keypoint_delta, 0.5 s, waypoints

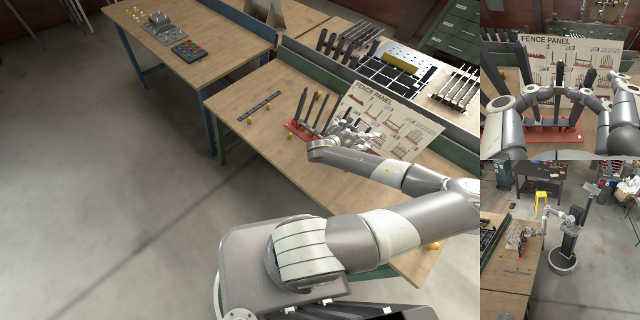R 491 725 613, 73 27 62, 65 -2 -76, 19, tips 0 -24 158, 30 94 177, 0 18 161, -30 94 176. Base. Head -10 58. Camera 956, 0 85 53, 100 0 0

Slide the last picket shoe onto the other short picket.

R500612499509500490490500512t500512494i500499500m500481489r500501500 B500500500
